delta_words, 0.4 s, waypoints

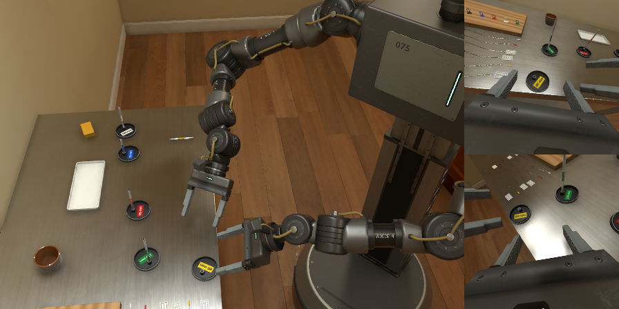R -92 1023 777, -30 63 -71, -92 0 39, 82. L -31 1007 653, -88 48 1, 1 0 100, 93. Camera 1961, 0 71 70, 100 1 0

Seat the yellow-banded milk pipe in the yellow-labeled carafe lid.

R left 15 up 11 away 152 tipnear 1 cw 26 tipleft 1 L left 29 down 15 near 1 tipaway 0
